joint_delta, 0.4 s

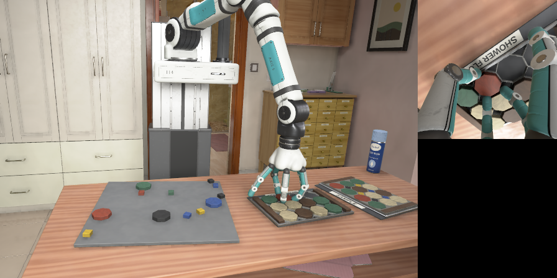R joints -32 65 88 0 27 18, 537 292 24, 0 0 -100, 97 23 0, 46, tips 0 -30 147, 95 -31 142, 19 25 147, -19 25 147, -95 -31 142. Torso joints 861. Base. Camera 1347 -52 412, -96 13 -26, 13 99 4

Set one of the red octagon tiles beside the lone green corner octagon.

R501496503500501499505t500497500i501500500m500501500r499504500l500500500 B500500500
